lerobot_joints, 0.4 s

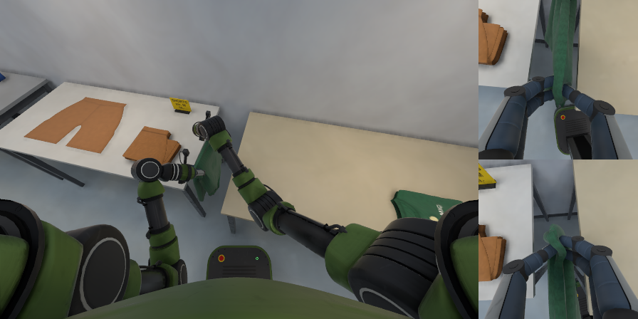R joints -36 30 85 7 -66 126, 657 141 1084, 53 -12 -84, -21 -98 0, 1, tips 0 -9 142, 12 9 145, -12 10 145. L joints 13 -9 136 53 -108 78, 455 190 1082, 53 -12 -84, -22 -98 0, 2, tips 0 10 142, 12 -10 145, -12 -9 145. Torso joints 729. Base. Head 0 57. Camera 103 2 1721, 54 0 -84, 0 -100 0
{"right_j1.pos": -35.8, "right_j2.pos": 29.5, "right_j3.pos": 85.3, "right_j4.pos": 7.4, "right_j5.pos": -65.5, "right_j6.pos": 125.9, "right_grip.pos": 1, "right_thumb_x.pos": 0.0, "right_thumb_y.pos": -8.6, "right_thumb_z.pos": 142.3, "right_index_x.pos": 11.5, "right_index_y.pos": 9.1, "right_index_z.pos": 144.7, "right_middle_x.pos": -11.5, "right_middle_y.pos": 10.0, "right_middle_z.pos": 144.9, "left_j1.pos": 13.4, "left_j2.pos": -8.8, "left_j3.pos": 135.8, "left_j4.pos": 53.4, "left_j5.pos": -108.1, "left_j6.pos": 78.2, "left_grip.pos": 2, "left_thumb_x.pos": 0.0, "left_thumb_y.pos": 9.8, "left_thumb_z.pos": 142.1, "left_index_x.pos": 11.5, "left_index_y.pos": -9.8, "left_index_z.pos": 145.1, "left_middle_x.pos": -11.5, "left_middle_y.pos": -9.4, "left_middle_z.pos": 144.7, "t1.pos": 729.0, "forward.pos": 0.0, "left.pos": 0.0, "turn_left.pos": 0.0, "pan.pos": 0.1, "tilt.pos": 57.4}

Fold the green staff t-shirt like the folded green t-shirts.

{"right_j1.pos": -35.9, "right_j2.pos": 29.5, "right_j3.pos": 85.2, "right_j4.pos": 7.3, "right_j5.pos": -65.4, "right_j6.pos": 125.9, "right_grip.pos": 0, "right_thumb_x.pos": 0.0, "right_thumb_y.pos": 14.3, "right_thumb_z.pos": 129.4, "right_index_x.pos": 11.5, "right_index_y.pos": -9.1, "right_index_z.pos": 135.6, "right_middle_x.pos": -11.5, "right_middle_y.pos": -8.7, "right_middle_z.pos": 135.8, "left_j1.pos": 13.5, "left_j2.pos": -8.8, "left_j3.pos": 135.8, "left_j4.pos": 53.4, "left_j5.pos": -108.1, "left_j6.pos": 78.1, "left_grip.pos": 0, "left_thumb_x.pos": 0.0, "left_thumb_y.pos": -12.9, "left_thumb_z.pos": 129.0, "left_index_x.pos": 11.5, "left_index_y.pos": 9.3, "left_index_z.pos": 135.6, "left_middle_x.pos": -11.5, "left_middle_y.pos": 9.3, "left_middle_z.pos": 136.1, "t1.pos": 685.0, "forward.pos": 0.1, "left.pos": 0.0, "turn_left.pos": 0.0, "pan.pos": -0.1, "tilt.pos": 57.5}
